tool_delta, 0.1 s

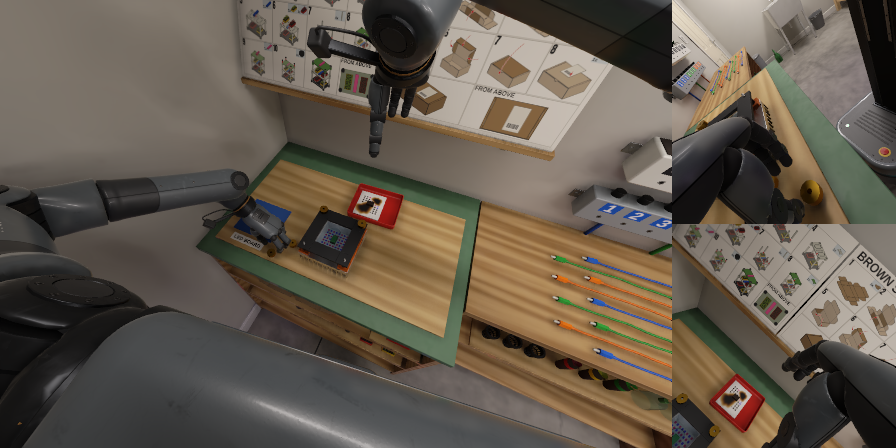R 79 258 377, 0 100 0, 27 0 96, 96, tips 17 -13 122, 29 106 123, 6 107 125, -18 107 121. L -193 651 364, 0 100 -1, -93 1 37, 38, tips 17 -19 123, 26 -74 124, 6 -74 124, -13 -40 66. Base. Head 16 56. Camera 711, 0 83 56, 100 0 0

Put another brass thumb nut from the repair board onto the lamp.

R500500500 L511508512500500491500t500500500i500500500m500500500r500500500 E500500
